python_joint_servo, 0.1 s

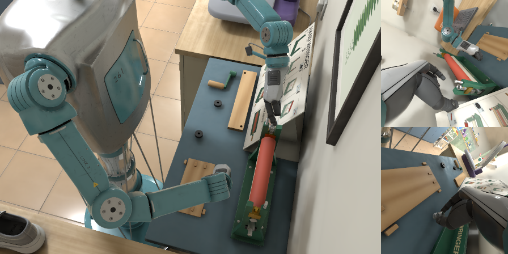R joints 38 27 -59 75 78 -53 -80, 446 -92 35, 26 5 -97, -19 98 0, 4, tips 15 34 124, 16 62 125, 6 44 71. L joints 78 31 -80 84 90 -52 -46, 540 67 267, 31 0 -95, -4 100 -1, 43, tips 15 -7 124, 15 -86 126, 6 -43 74. Torso joints 504. Base. Camera 506 -688 1145, -17 57 -80, 96 29 0
right.servo_j([0.664, 0.470, -1.031, 1.309, 1.359, -0.920, -1.404])
right.gripper.move(0.004)
right.move_thumb(0.015, 0.034, 0.124)
right.move_index(0.016, 0.062, 0.125)
right.move_middle(0.006, 0.044, 0.071)
left.servo_j([1.358, 0.545, -1.403, 1.462, 1.573, -0.899, -0.802])
left.gripper.move(0.043)
left.move_thumb(0.015, -0.007, 0.124)
left.move_index(0.015, -0.086, 0.126)
left.move_middle(0.006, -0.043, 0.074)
torso.move(0.504)
base.move(0.000, 0.000, 0.000)

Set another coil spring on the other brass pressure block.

right.servo_j([0.696, 0.506, -1.024, 1.396, 1.349, -0.967, -1.315])
right.gripper.move(0.000)
right.move_thumb(0.015, 0.043, 0.122)
right.move_index(0.017, 0.052, 0.122)
right.move_middle(0.006, 0.044, 0.068)
left.servo_j([1.359, 0.712, -1.413, 1.603, 1.511, -0.832, -0.672])
left.gripper.move(0.042)
left.move_thumb(0.015, -0.008, 0.124)
left.move_middle(0.006, -0.044, 0.074)
